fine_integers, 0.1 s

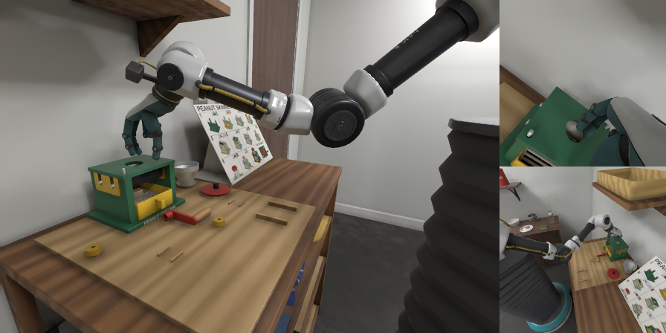R 599 -447 169, 4 -2 -100, 78 -62 5, 49, tips 15 15 124, 24 79 125, 7 79 126, -10 41 66, -21 39 59. Base. Camera 488 129 303, -23 -93 -29, -97 23 2
59904,-44740,16943,27935,13431,464,4893,1504,1480,12434,2353,7867,12544,652,7878,12551,-960,4053,6590,-2145,3886,5896,0,0,0

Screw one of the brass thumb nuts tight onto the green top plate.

59887,-44669,19235,27947,13429,447,4884,1512,1491,12436,2343,7921,12544,653,7970,12563,-965,4020,6549,-2150,3889,5998,2,-1,1
